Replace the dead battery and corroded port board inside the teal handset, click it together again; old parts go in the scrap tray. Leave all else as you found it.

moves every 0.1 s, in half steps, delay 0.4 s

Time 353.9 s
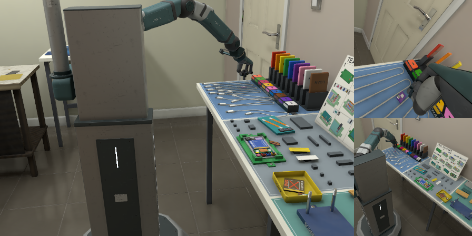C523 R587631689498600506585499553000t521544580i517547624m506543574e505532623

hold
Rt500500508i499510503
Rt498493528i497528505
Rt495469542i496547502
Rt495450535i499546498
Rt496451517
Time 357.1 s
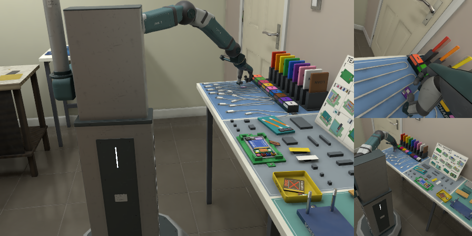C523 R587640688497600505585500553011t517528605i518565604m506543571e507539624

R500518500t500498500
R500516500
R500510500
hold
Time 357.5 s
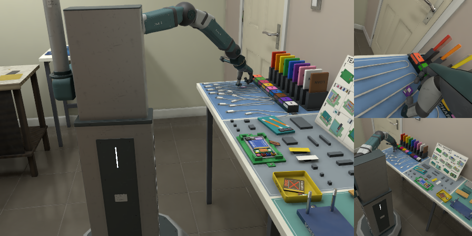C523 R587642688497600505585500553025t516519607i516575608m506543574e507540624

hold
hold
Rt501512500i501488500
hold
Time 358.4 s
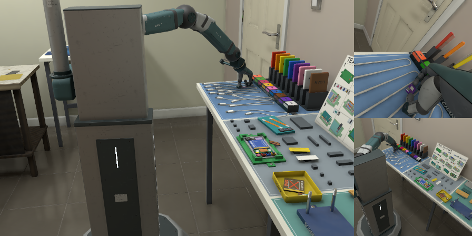C523 R587645688497600505585500553012t517527607i517566608m506543574e507543624

Rt500504498i501492498
Rm500500497
Rt501500500i499501501m500500502
Rt500501499i500498499m500500502
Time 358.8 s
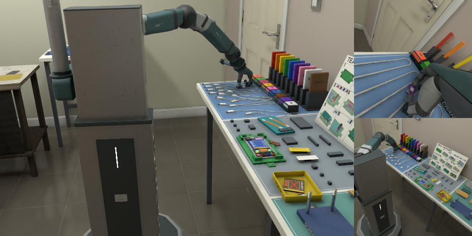C523 R587645688497600505585500553015t517524607i518563607m507543574e507543624

Rt500503498i501496497m500500499
R500496500t500504499i501495498m500500497
R500490500t500505498i501493497
R500482500m500500497
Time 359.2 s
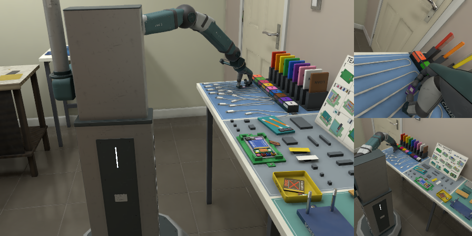C523 R587645688497600505585500553013t517525607i518562608m507543572e507543624

R500476500i501493497m500500497
R500474500m500500497
R500478500
R500484500m500500497
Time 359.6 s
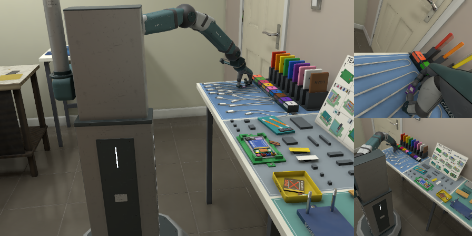C523 R587644688497600505585500553012t518526607i518563608m507543570e507542624

R500492500
hold
Rm500501498
hold
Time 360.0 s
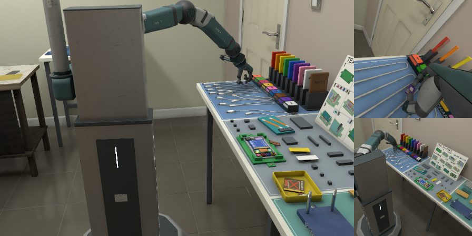C523 R587639688497600505585500553011t518527607i518563608m507543567e507538623

R498492500
R492480499
R481470487
R470468467500502500500
R460474444500506500500
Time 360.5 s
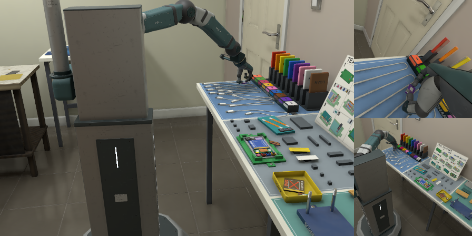C523 R587638688497600505585500553012t518527607i518563608m507544563e506538623

R453484427502508502500
R449492416500510502500t498503498i502492496m500501499
R446494410500510502500
R446496410500510502500
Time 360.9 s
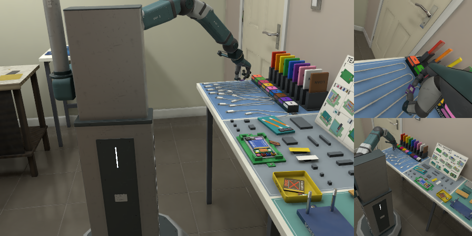C523 R582633684497600505585500552012t518527607i518563608m507544563e505529622

R446496410500510502500
R451496417500510502500
R459496426500510502500
R467498441500508502500
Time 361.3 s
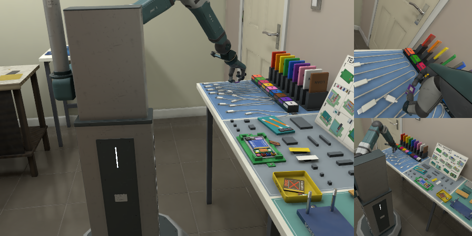C523 R572631666497600507589499546012t517527608i518563608m507545562e502514615

R479498459500506502500
R488498476
hold
hold
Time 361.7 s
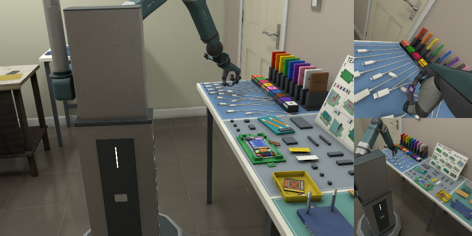C523 R562630650497600508592499540012t516527608i519563608m507545562e499504609

R502500500500500500500
hold
B497500498
B490500495
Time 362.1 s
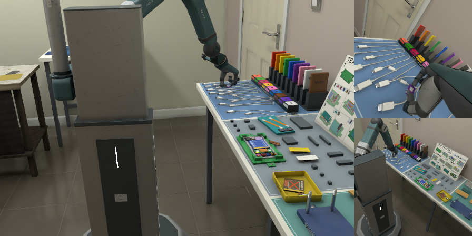C523 R560630646497600508593500538012t516527608i519563608m507545562e498501606

B479500491
B468500486
B457501480
B448501476
B440502474
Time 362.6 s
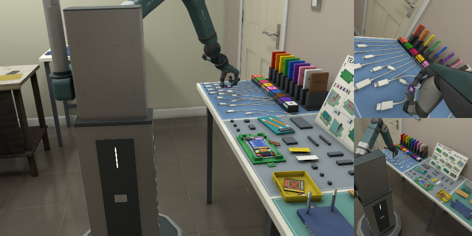C523 R560630644497600508593500537012t516527608i519563608m507545562e498501604

B435502473
R500500498 B432502471
B430502472
B430502471
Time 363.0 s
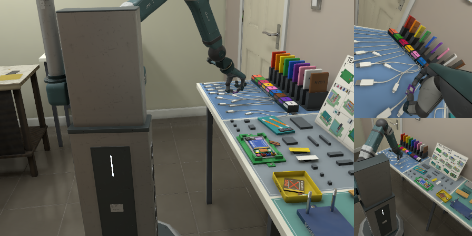C523 R564630621497600508595500533012t516527608i519563608m507545562e500501585

B433502472
B437502474
B443501477
B450501481
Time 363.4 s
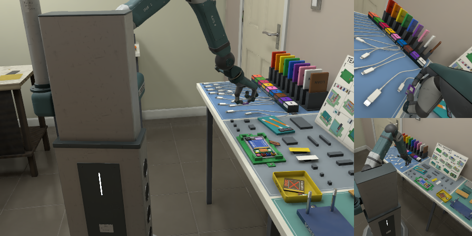C523 R569630583498600508597500525012t516527608i519563608m507545562e502501552

B460501483
R500500502 B471501487
B482500493
hold
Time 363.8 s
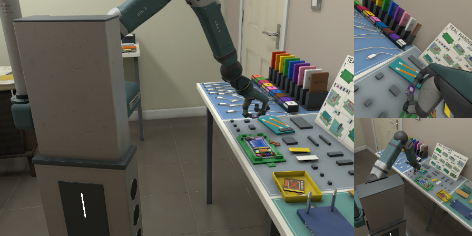C523 R570630546499600509599500517012t516527608i519563608m507545562e501501521

hold
hold
hold
hold
